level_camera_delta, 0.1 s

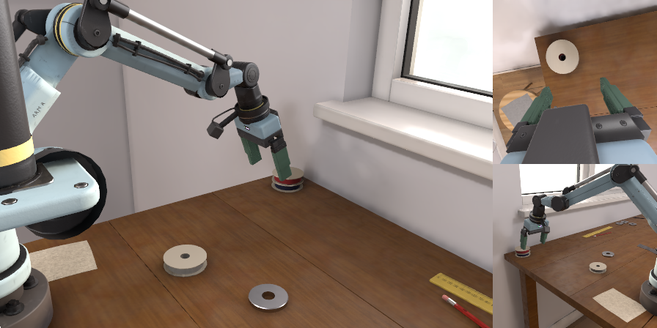R 53 389 948, 27 94 19, 57 0 -82, 94. Camera 462, 0 38 93, 100 -1 0

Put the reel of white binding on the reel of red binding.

R471496455499500500500
